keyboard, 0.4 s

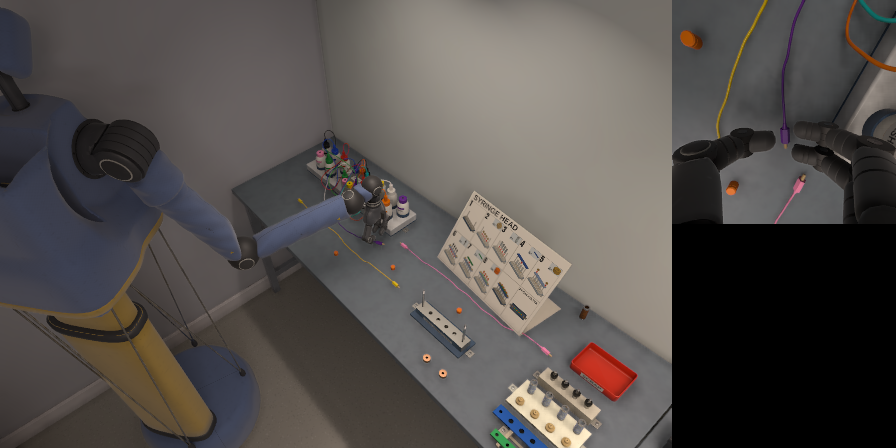R 15 1359 1294, 0 100 1, 54 0 84, 19, tips 0 -21 158, 15 20 160, -15 20 160. Base. Camera 1402, -7 70 71, 99 10 0

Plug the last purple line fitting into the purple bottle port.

> a1 f20 w2 q4 x1
